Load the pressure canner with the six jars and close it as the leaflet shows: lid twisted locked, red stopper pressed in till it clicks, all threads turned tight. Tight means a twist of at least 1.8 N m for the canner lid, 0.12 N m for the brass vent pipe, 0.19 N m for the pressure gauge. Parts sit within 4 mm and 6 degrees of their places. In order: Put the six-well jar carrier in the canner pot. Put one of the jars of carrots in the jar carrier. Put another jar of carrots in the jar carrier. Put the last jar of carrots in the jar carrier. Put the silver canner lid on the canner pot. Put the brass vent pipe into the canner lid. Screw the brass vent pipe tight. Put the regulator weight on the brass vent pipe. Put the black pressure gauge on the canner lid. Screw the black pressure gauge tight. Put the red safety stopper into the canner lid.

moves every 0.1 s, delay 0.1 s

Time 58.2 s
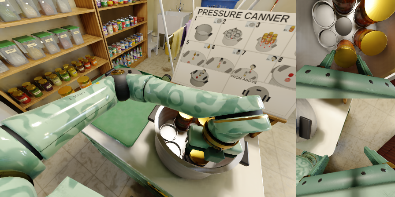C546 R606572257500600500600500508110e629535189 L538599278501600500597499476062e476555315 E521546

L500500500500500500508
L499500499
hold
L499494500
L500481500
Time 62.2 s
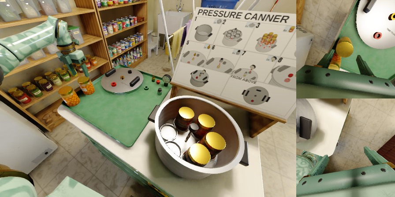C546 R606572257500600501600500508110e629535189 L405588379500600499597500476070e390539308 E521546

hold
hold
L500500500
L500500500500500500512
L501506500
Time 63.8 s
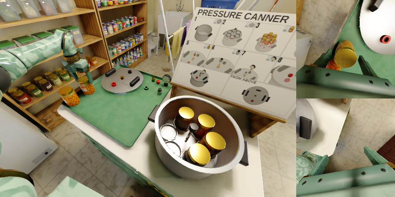C546 R606572257500600501600500508110e629535190 L405600380501600500597500476082e390544308 E521546

L500499499500500500460
L500499499500500500490
L500498499500500500490
L500488499500500500490
L500474499
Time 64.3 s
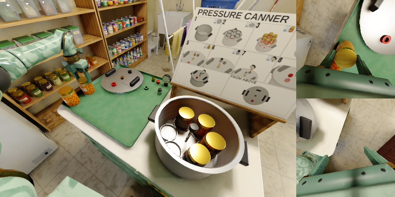C546 R606572257500600500600500508110e629535189 L405600379500600500597500476062e390543308 E521546

L501461499500504500500
L501452499500510500500
L503447499500515500500
L506446496500517500500
L518452489500518500500
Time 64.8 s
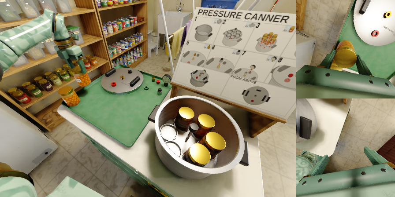C546 R606572257500600500600500508110e629535189 L406578379500600500592500461062e392532308 E521546

L532463481500519500500
L541477474500519500500
L545489471500518499500
L547495470500516499500
L548496470499516500500
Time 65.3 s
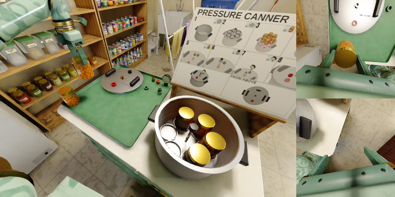C546 R606572257500600500600500508110e629535189 L424564368500600501574500433062e389529306 E521546

L549495469499516500500
L549495469499516499500
L548496469500516499500
L547496470500516500500
L547496470499516500500
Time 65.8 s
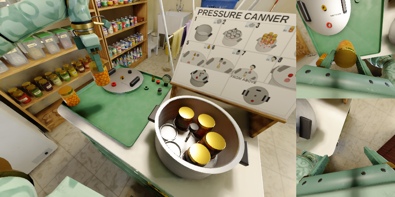C546 R606572257500600500600500508110e629535189 L450563352500600501552500415062e395528310 E521546

L548496470499516500500
L548496470500516500500
L548496470500516500500
L549496469500516500500
L548496470500516499500
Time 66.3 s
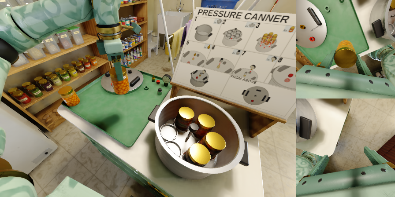C546 R606572257500600500600500508110e629535189 L475562336499600500525500403062e410525318 E521546

L547496470500516499500
L547496470499516500500e543500512
L548496470499516500500e546500510
L549496470500516500500e548496506
L547496470500515499500
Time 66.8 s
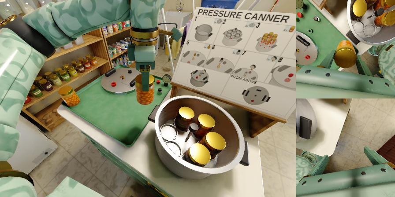C546 R606572257500600500600500508110e629535189 L500560321499600500496500400062e433523323 E521546

L546496470500515499500
L538497476500513499500
L530497481500510500500
L517497488500506500500
hold
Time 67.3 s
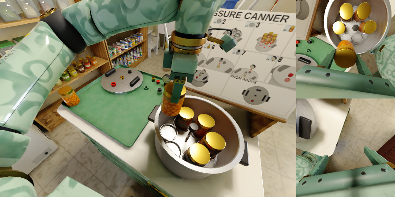C546 R606572257500600500600500508110e629535189 L520559308499600500474500403062e452521322 E521546

hold
hold
L500513499499500499500
L500529499
L498541500
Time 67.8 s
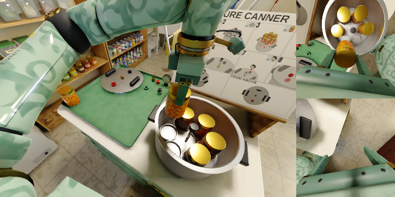C546 R606572257500600501600500508110e629535190 L521563308501600499473500404062e451525323 E521546

L498546500
L499547499e497536504
L500545499e499535502
L500537499e498526501
L499529499e497519500
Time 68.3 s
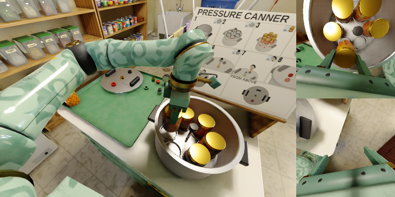C546 R606572257500600501600500508110e629535189 L521588308501600499473499404062e450542325 E521546

L499520499e498513500
L500515499e498510500
L500513499e499508500
L499511500
L499506500
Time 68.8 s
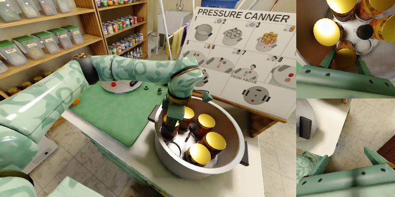C546 R606572257500600500600500508110e629535189 L521598307501600499473499404062e449548324 E521546

hold
hold
hold
L500499500
hold
hold
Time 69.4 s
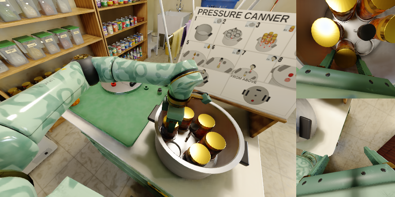C546 R606572257500600500600500508110e629535189 L521598308501600499473499404062e450548324 E521546

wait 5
L500498500500500500510
L500499500500500500508
hold
L499492499
L499479499
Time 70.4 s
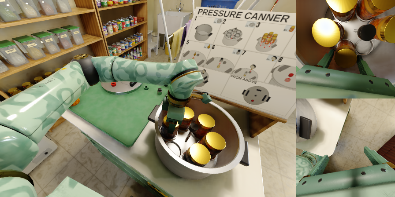C546 R606572257500600501600500508110e629535189 L521598308500600499473499404070e450547324 E521546

L500465499500499500500
L500454499500497500500
L493452502500494500500
L481459506500492500500
L467475511500491500500
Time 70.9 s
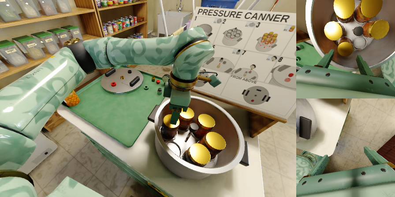C546 R606572257500600501600500508110e629535190 L519578309501600499479500402070e446533325 E521546

L457493515500491501500e458500501
L451503518500491501500e451507499
L449507518500492501500
L448507518500492500500
L448506518500492500500
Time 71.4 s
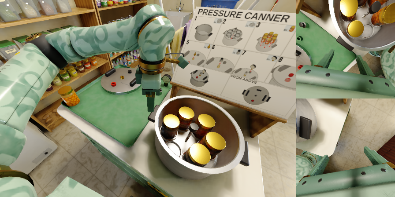C546 R606572257500600501600500508110e629535189 L495575317501600500495500400070e420535323 E521546

L449506518500492501500
L448507518500492501500
L449507518500492501500
L448507518500492501500
L449507518500492501500
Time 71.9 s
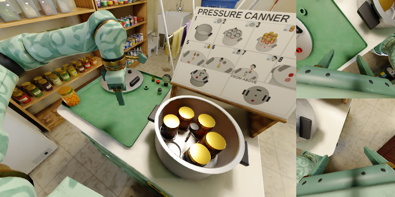C546 R606572257500600501600500508110e629535189 L468579327501600500510500400070e395537312 E521546

L449507518500492501500
L449506519500492501500
L448506519500491500500
L449506518500491500500
L450506518500492501500
